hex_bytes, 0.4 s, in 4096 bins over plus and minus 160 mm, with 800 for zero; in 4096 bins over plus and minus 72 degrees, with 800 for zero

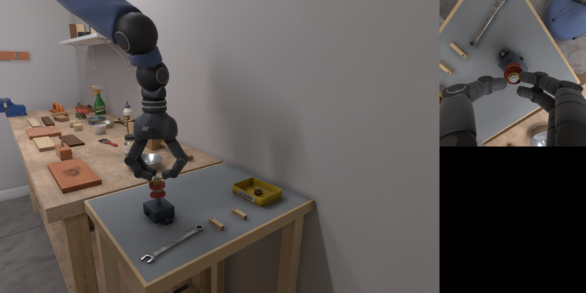R -161 295 680, 0 100 0, -99 0 11, 19, tips 0 -22 159, 15 20 160, -15 19 160. Base. Camera 405, 0 29 96, 100 -1 0

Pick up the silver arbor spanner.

8078036FD800800800DFB800800800800800800800800800800800800
